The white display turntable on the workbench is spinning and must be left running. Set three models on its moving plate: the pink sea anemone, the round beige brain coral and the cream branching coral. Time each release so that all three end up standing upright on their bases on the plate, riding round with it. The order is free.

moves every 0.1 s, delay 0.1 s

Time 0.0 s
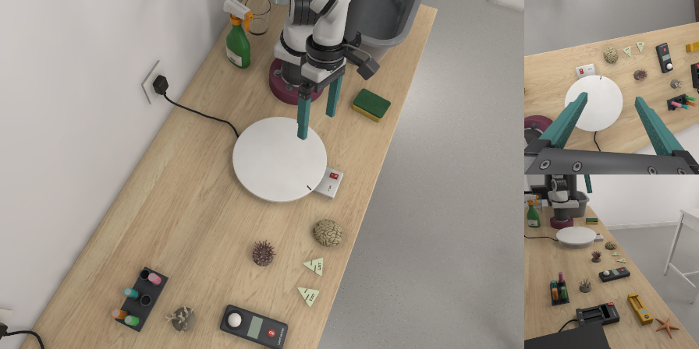C565 R527668353501595469432478430080

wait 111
R497502496500501500500
R492506491499502499500
R485511483498504499500
R480515476497506498500
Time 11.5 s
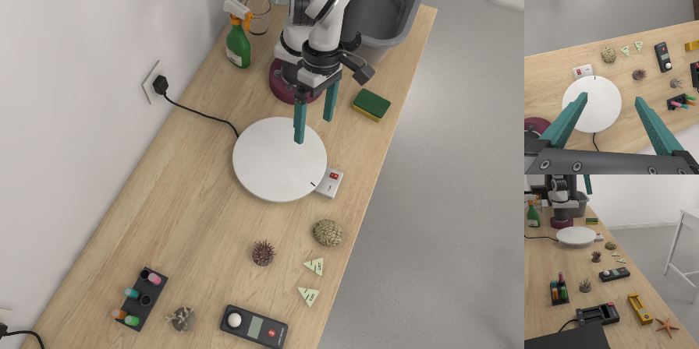C565 R525669351502595469431479431080

R474519469496508498500
R470522464494510497500
R468523462493512496500
R468523462492514496500
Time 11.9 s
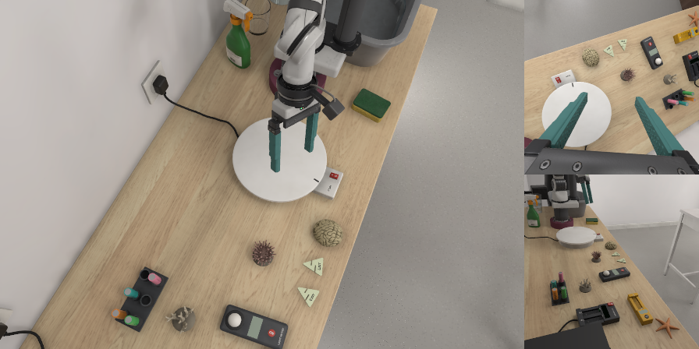C565 R514678337502593463422478442080

R468523463492515497500
R468523463492515496500
R468522463491516496500
R469521463491516496500
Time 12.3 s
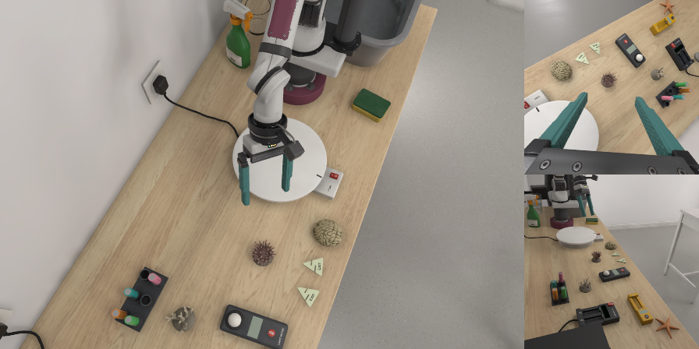C565 R501688321499589454410480461080

R469521464491516496500
R469521464491516496500
R469521464491516496500
R469521465491515496500
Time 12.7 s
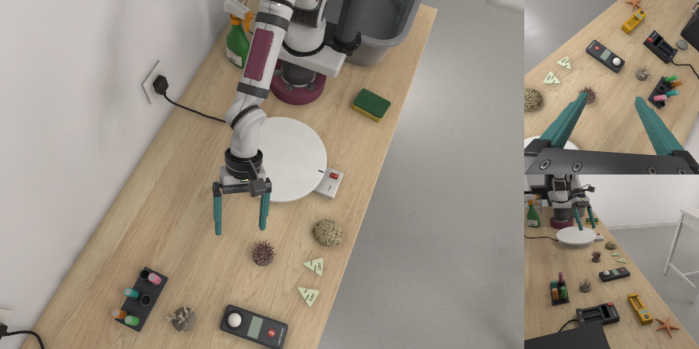C565 R488697306494583445403483485080

R469521464491515496500
R468522463491516495500
R468524463492515495500
R468526464492514496500
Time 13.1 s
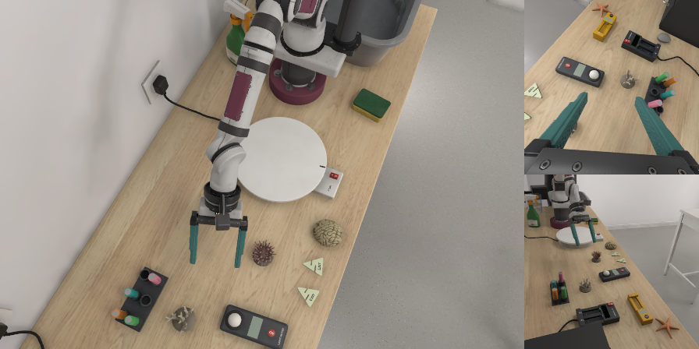C565 R475707290487578438401490509080

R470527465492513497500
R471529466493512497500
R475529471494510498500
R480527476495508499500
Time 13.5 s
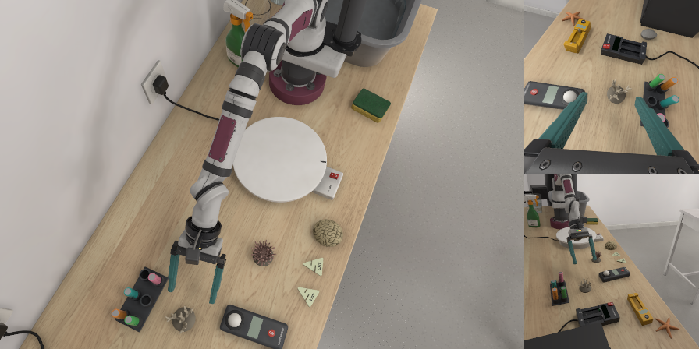C565 R462719276480573435404497527080

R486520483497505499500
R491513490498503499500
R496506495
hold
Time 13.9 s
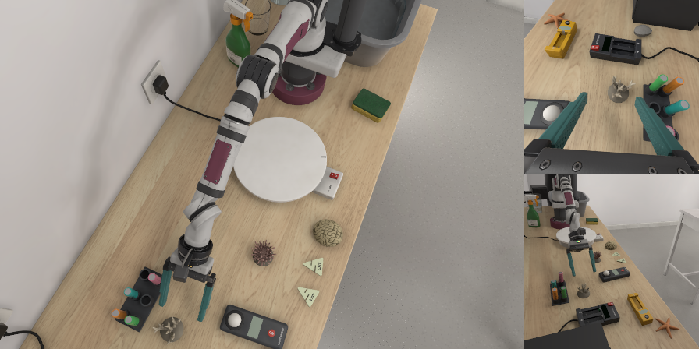C565 R457727270477571434406500533080

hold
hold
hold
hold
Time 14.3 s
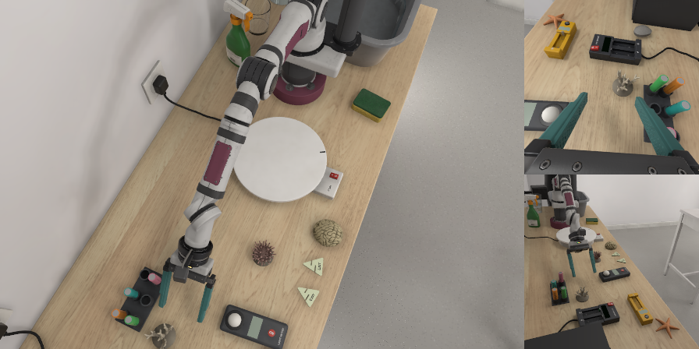C565 R457727270477571434406500533080

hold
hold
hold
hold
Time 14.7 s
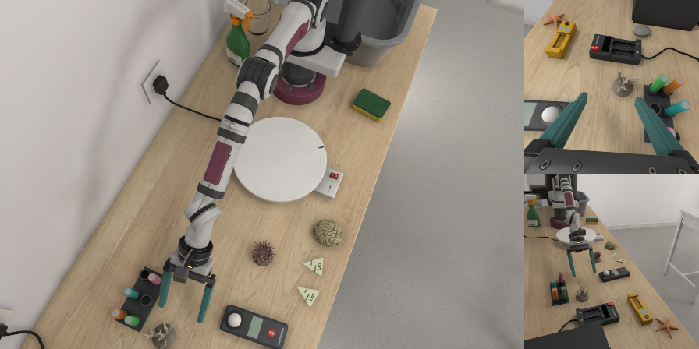C565 R457726270477571434406500533080

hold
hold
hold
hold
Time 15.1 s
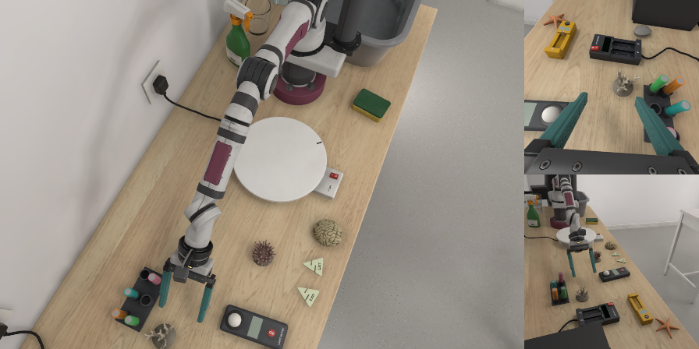C565 R457726270477571434406500533080

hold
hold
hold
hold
